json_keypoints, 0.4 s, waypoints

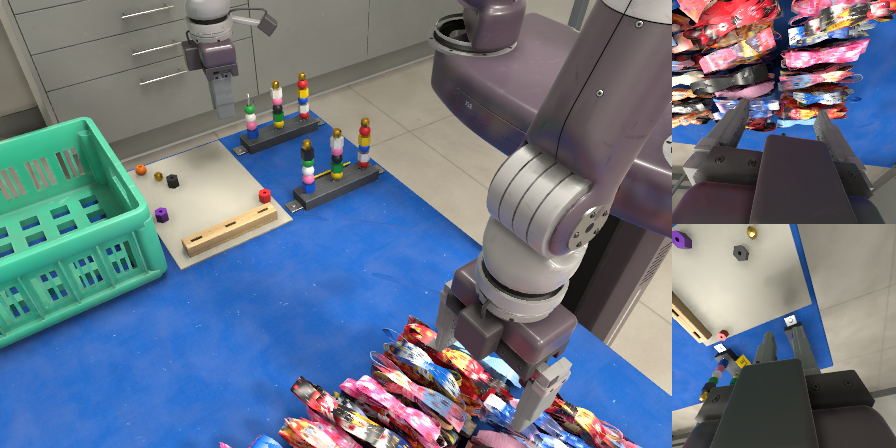R 370 -429 107, 0 -1 -100, -20 -98 1, 26. L 373 179 107, 0 0 -100, 0 -100 0, 94. Base. Camera 650 329 566, -41 -61 -68, -83 56 0
{"right": {"points": [370.1, -428.3, 227.0, 374.4, -406.4, 106.8, 365.2, -451.8, 107.2]}, "left": {"points": [372.7, 178.7, 227.2, 372.5, 121.8, 107.2, 372.5, 235.8, 107.2]}, "base": [0.0, 0.0, 0.000]}

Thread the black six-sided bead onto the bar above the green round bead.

{"right": {"points": [471.0, -410.0, 193.7, 483.2, -390.5, 73.7, 458.3, -429.6, 73.7]}, "left": {"points": [373.1, 178.6, 227.0, 373.0, 121.7, 106.9, 373.0, 235.7, 107.0]}}
